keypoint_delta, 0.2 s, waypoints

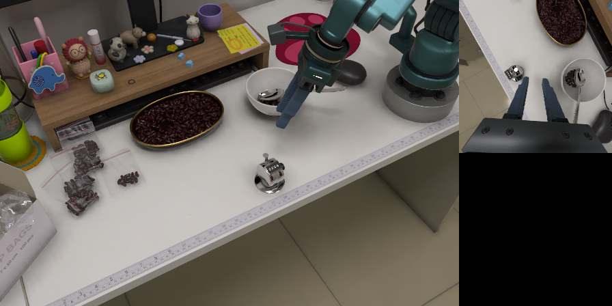R 86 560 573, -35 94 2, 9 2 100, 28. Camera 670, -1 76 65, 100 2 0

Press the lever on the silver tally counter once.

R490510464474488495466488495
